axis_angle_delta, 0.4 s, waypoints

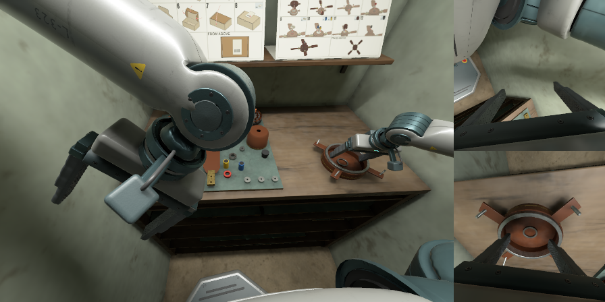R 475 -588 46, 40 -16 -90, 36 93 -1, 100. L 276 147 290, 2 71 -70, 30 67 68, 128. Base. Camera 132 -19 556, 67 -13 -73, -19 -98 0

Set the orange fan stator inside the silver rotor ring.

right position: 2.1 2.3 7.6; rotation: -0.33 -0.80 -0.50 2.7; gripper: 6.0
left position: 0.0 0.0 0.0
base: 0.0 0.0 0.0
